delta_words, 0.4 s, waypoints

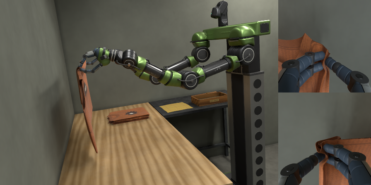R -409 88 1787, -92 34 -18, 30 93 22, 0, tips 0 -6 144, 12 6 146, -12 6 146. L -288 88 1179, -92 34 -18, -35 -93 2, 0, tips 0 9 146, 12 -8 145, -12 -8 145. Base. Camera 646, -2 20 98, 99 12 0

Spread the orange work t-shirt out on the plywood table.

R left 9 down 28 near 1 tipright 2t500530479i500475485m500475486 L left 8 down 28 near 2 tipright 1t500466477i500526486m500525486 B500500500
